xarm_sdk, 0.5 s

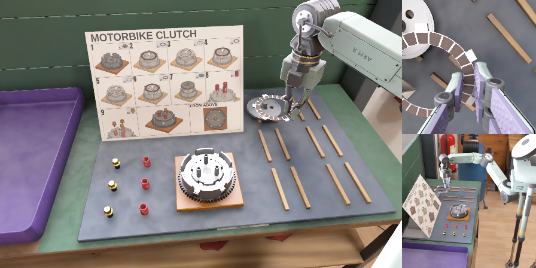R 744 -119 120, -3 -4 -100, -71 -70 5, 13. Camera 225 178 590, 69 -7 -72, -10 -100 0
arm.set_servo_cartesian([743.8, -118.7, 120.4, 177.1, -0.6, -45.5])
arm.set_gripper_position(90)

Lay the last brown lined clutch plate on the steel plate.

arm.set_servo_cartesian([681.8, -9.1, 138.5, 174.8, 0.1, -5.0])
arm.set_gripper_position(47)
